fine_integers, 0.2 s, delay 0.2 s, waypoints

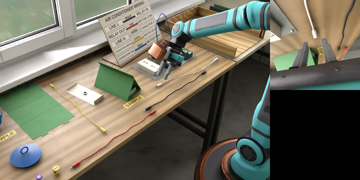R 556 4 54, 11 55 -83, -98 20 0, 31. Base. Camera -52 1072 885, 47 -65 -60, -81 -58 0
55648,415,5359,-16707,20373,5138,3150,0,0,0

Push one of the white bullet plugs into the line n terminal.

55754,1555,3775,-14105,19546,6110,3150,56,-8,-1
